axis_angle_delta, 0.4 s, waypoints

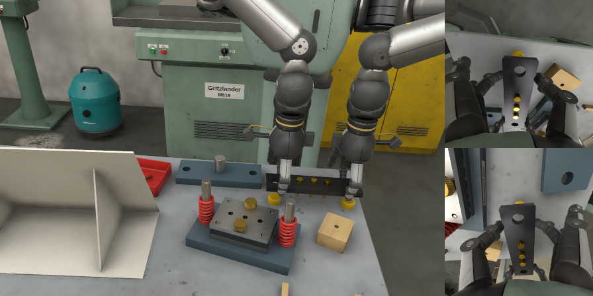R 452 71 71, 0 -1 -100, -96 -27 0, 49, tips 0 -34 145, 23 87 141, 0 33 147, -23 83 143. L 409 216 68, 0 -1 -100, 96 27 0, 49, tips 0 35 145, 23 -84 142, 0 -32 146, -23 -84 143. Base. Camera 1183 179 610, -80 -28 -53, -34 94 2

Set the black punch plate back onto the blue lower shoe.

right position: 5.2 -4.4 5.6; rotation: -0.02 0.00 -1.00 6.0; gripper: 3.5; thumb: 0.0 2.4 -0.7; index: 0.0 0.2 -0.1; middle: 0.0 -3.7 -1.4; ring: 0.0 -0.2 0.1
left position: 6.8 -4.1 5.9; rotation: -0.02 0.01 -1.00 5.8; gripper: 3.5; thumb: 0.0 -2.5 -0.7; index: 0.0 0.6 0.2; middle: 0.0 3.6 -1.3; ring: 0.0 0.6 0.3
base: 0.0 0.0 0.0
